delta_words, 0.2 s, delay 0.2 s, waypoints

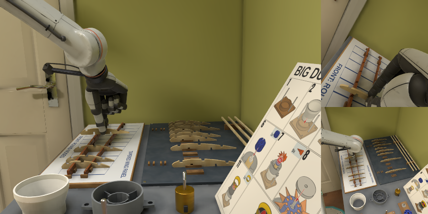R -186 231 877, 0 100 10, 12 -10 99, 0, tips 21 56 177, 23 77 178, 9 64 89, -14 60 80, -31 59 72. Base. Camera 288, -1 19 98, 100 3 0

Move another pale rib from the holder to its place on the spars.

R left 3 down 9 away 1 tipaway 0 open 1t501508498i501493498m500499500r500500499l501500500 B500500500
